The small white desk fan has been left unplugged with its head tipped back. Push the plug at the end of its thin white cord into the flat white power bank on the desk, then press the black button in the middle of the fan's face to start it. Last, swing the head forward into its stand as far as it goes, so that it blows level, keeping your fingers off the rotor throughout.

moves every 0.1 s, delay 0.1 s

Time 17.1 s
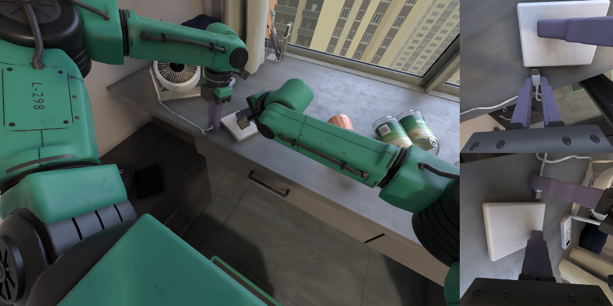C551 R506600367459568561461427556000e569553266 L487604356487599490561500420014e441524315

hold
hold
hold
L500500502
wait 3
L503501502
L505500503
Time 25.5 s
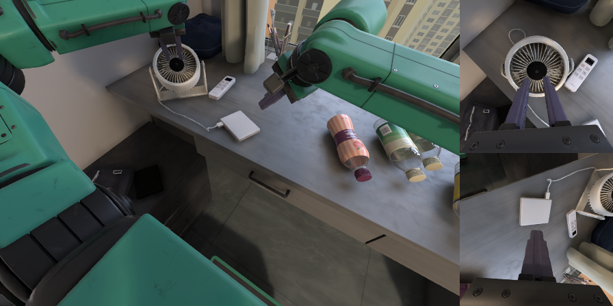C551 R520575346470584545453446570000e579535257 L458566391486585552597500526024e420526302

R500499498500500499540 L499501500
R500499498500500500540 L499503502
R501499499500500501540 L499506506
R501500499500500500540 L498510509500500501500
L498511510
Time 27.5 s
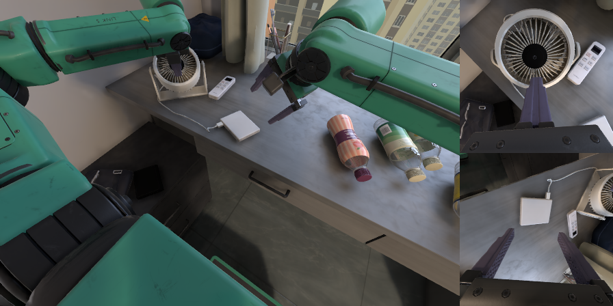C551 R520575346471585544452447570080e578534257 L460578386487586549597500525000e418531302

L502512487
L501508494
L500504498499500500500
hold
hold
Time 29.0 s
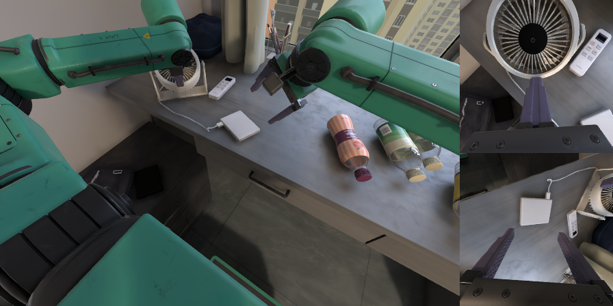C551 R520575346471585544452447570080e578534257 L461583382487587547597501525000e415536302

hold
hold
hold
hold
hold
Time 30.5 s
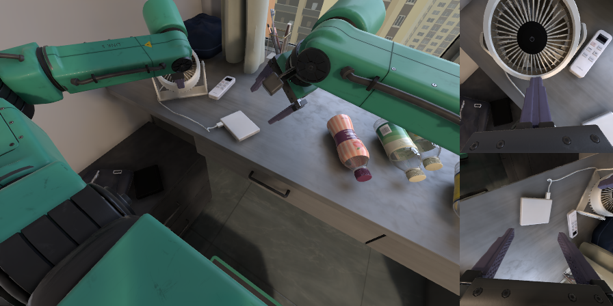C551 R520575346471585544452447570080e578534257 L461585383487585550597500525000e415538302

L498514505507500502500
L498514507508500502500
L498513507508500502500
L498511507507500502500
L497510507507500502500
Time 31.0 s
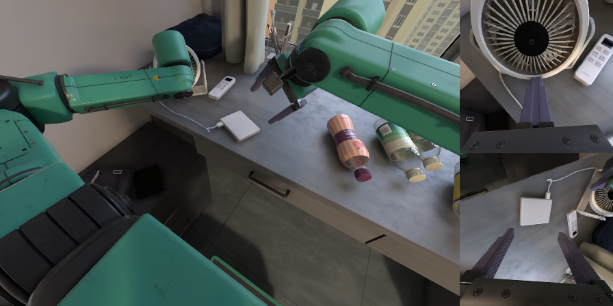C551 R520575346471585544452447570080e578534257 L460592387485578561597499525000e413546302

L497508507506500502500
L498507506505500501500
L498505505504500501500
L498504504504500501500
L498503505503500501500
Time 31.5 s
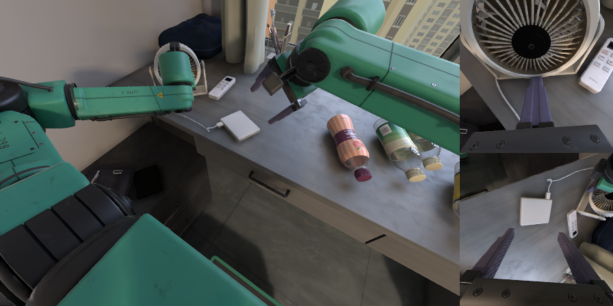C551 R520575346471585544452447570080e578535257 L459597391482571569597500525000e413546302

L498502505503500500500
L499502505
L499502504502500500500
L499501503
L499500501
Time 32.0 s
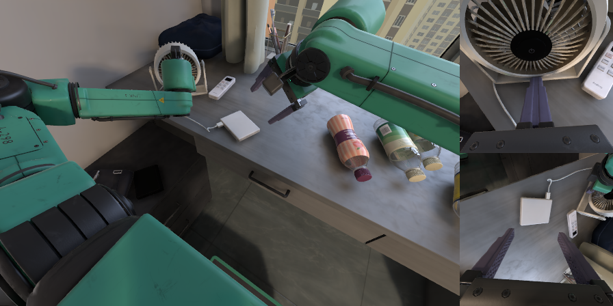C551 R520575346471585544452447570080e578534257 L458599394481567571597499526000e414544303

L499499500
hold
L500498496
L501497492
L502496489
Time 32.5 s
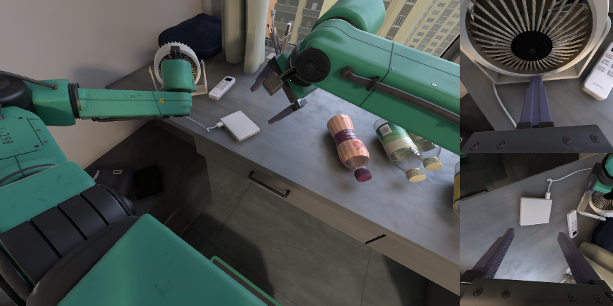C551 R520575346471585544452447570080e578534257 L458599394482567572597499525000e414544303

L502495489
L501497493
hold
hold
hold
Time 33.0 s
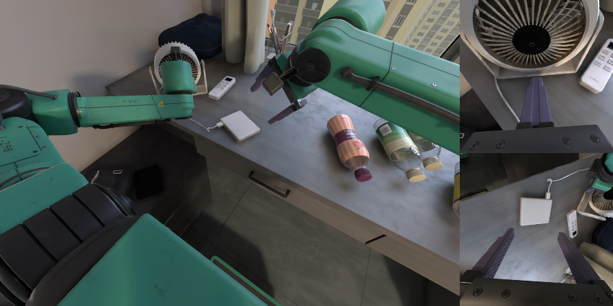C551 R520575346471585544452447570080e578534257 L459598391482567572597499525000e413549302

hold
hold
L499498498
hold
hold
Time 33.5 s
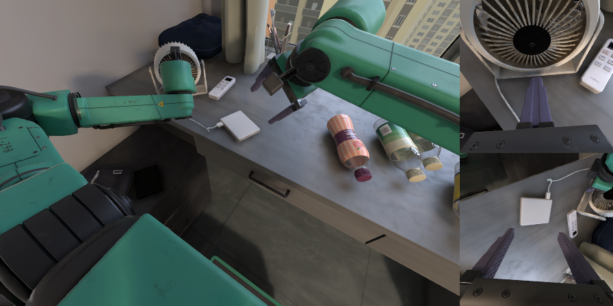C551 R520575346471585544452447570080e578534257 L459598391482567572597499525000e413550301

hold
hold
hold
L500493495499500500540
L501486491497500500540
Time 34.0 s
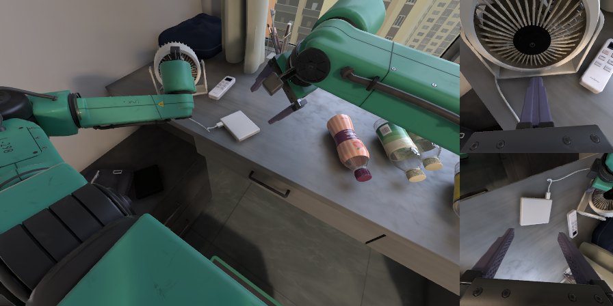C551 R520575346471585544452447570080e578534257 L459598391482568571597500525000e413550301

L502476486495500499540
L504467482493500498540
L505459478490500498540
L505454476489500498500e503460501
L505456476490500498500e503461498
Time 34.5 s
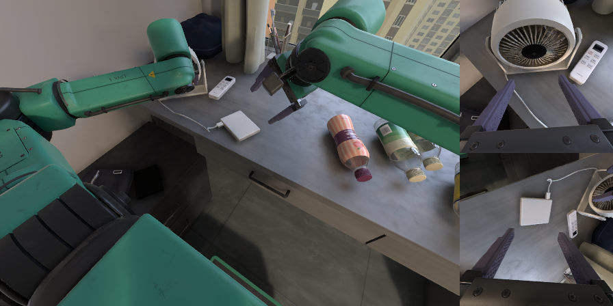C551 R520575345471585544452447570080e578534257 L461582383484577562597500525080e412551301

L504462479491500498500e505463497
L503472485493500499500e505471497
L502482490495500499500
L501491494
hold
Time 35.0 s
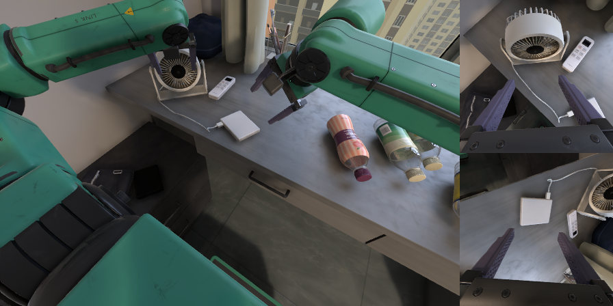C551 R520575346471585544452447570080e578535257 L463567375486584552597500525080e414536300

hold
hold
hold
hold
L501499499
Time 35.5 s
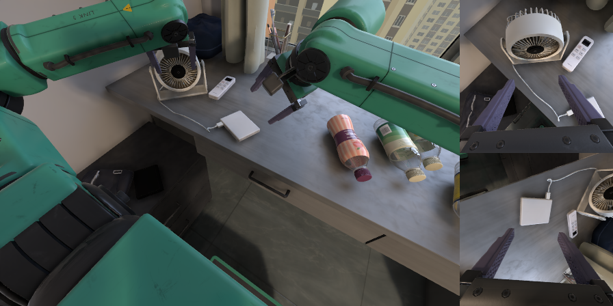C551 R520575346471585544452447570080e578534257 L463566375486584552597500525080e414535300

hold
hold
L500499499
hold
hold
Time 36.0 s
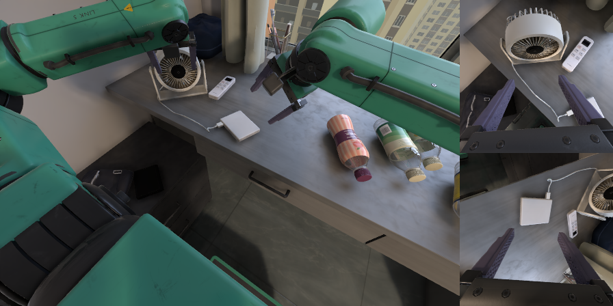C551 R520575346471585544452447570080e578534257 L463566375486584552597500525080e414535300

hold
hold
hold
hold
hold
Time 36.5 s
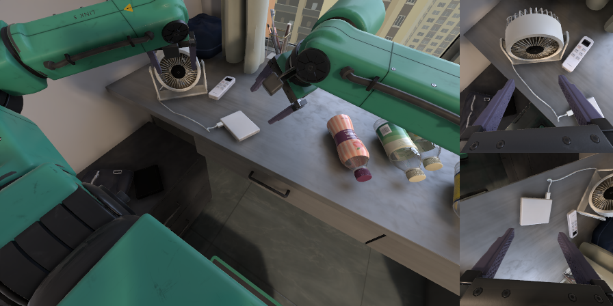C551 R520575346471585544452447570080e578534257 L463567375486584552597500525080e414535300

hold
hold
hold
hold
hold
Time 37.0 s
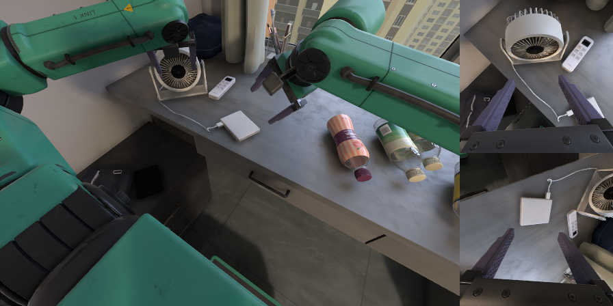C551 R520575346471585544452447570080e578534257 L463567375486584552597500525080e414535300

hold
hold
hold
hold
hold
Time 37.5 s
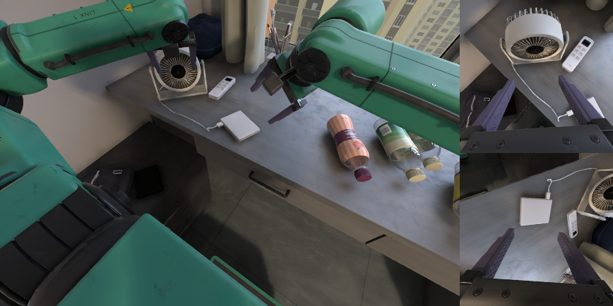C551 R520575346471585544452447570080e578534257 L463567375486584552597500525080e414535300

hold
hold
hold
hold
hold
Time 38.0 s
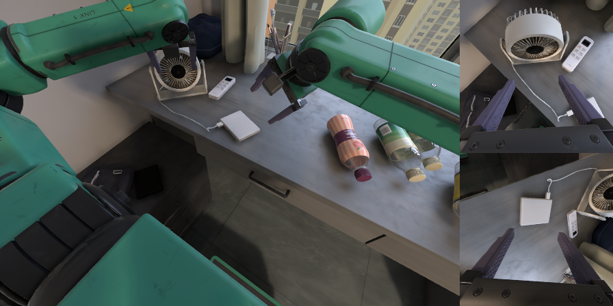C551 R520575346471585544452447570080e578534257 L463567375486584552597500525080e414535300

hold
hold
hold
hold
hold
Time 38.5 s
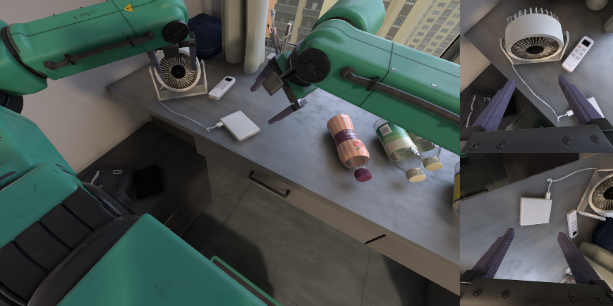C551 R520575346471585544452447570080e578534257 L463567375486584552597500525080e414535300

hold
hold
hold
hold
hold
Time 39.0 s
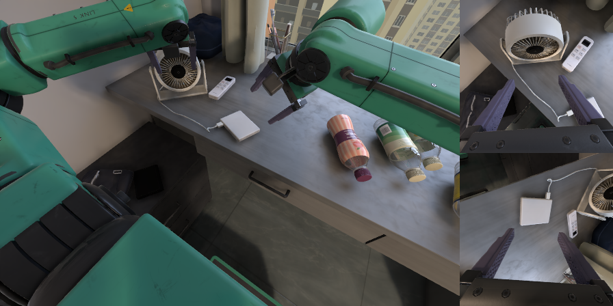C551 R520575346471585544452447570080e578534257 L463567375486584552597500525080e414535300

hold
hold
hold
hold
hold
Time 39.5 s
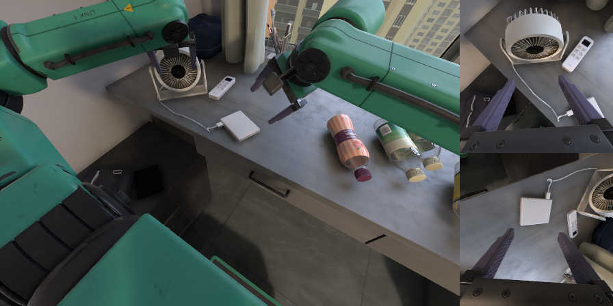C551 R520575346471585544452447570080e578534257 L463567375486584552597500525080e414535300

hold
hold
hold
hold
hold
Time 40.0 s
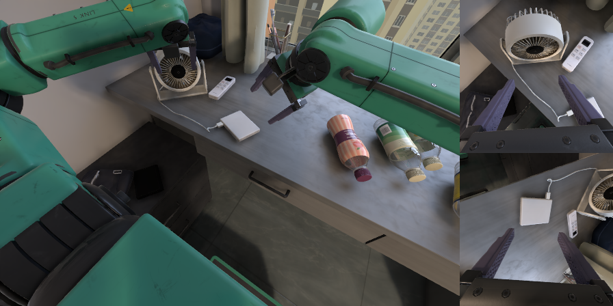C551 R520575346471585544452447570080e578534257 L463567375486584552597500525080e414535300

hold
hold
hold
hold
hold
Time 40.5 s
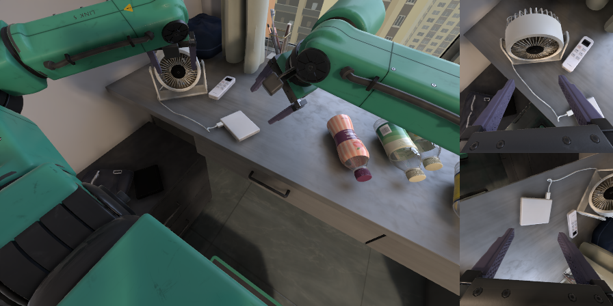C551 R520575346471585544452447570080e578534257 L463567375486584552597500525080e414535300

hold
hold
hold
hold
hold
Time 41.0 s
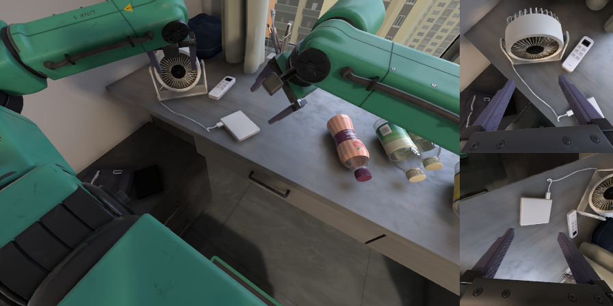C551 R520575346471585544452447570080e578534257 L463567375486584552597500525080e414535300

hold
hold
hold
hold
hold
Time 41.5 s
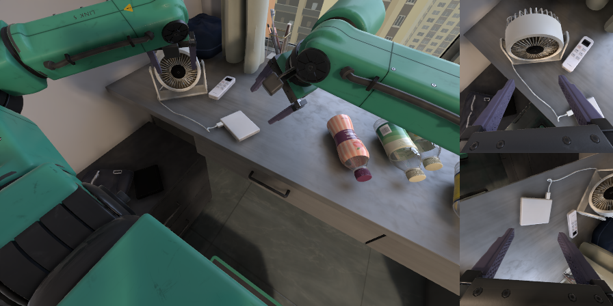C551 R520575346471585544452447570080e578534257 L463567375486584552597500525080e414535300

hold
hold
hold
hold
hold
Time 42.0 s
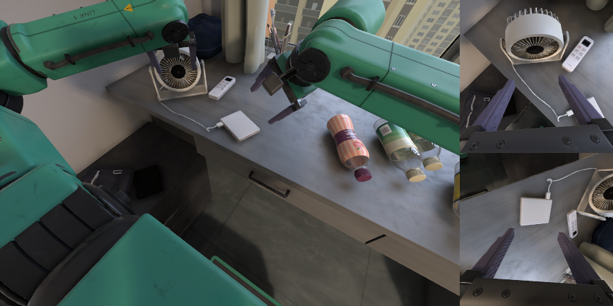C551 R520575346471585544452447570080e578534257 L463567375486584552597500525080e414535300

hold
hold
hold
hold
hold
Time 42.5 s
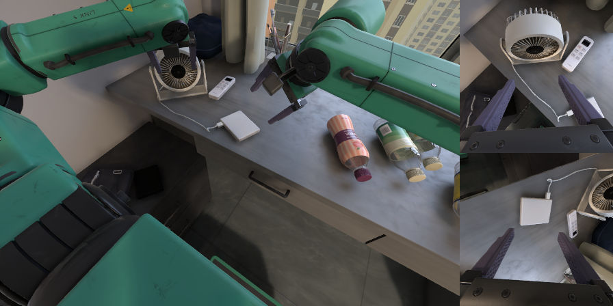C551 R520575346471585544452447570080e578534257 L463567375486584552597500525080e414535300

done
